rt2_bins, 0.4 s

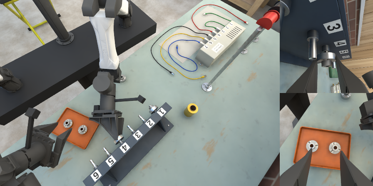R 384 -198 110, -27 45 -85, 86 51 0, 56. L 529 -59 102, 79 -59 -18, 2 -26 96, 37. Camera 635 -35 638, -33 23 -92, 61 79 -2

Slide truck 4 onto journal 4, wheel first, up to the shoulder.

0 128 128 128 128 128 128 66 134 129 128 127 128 128 164
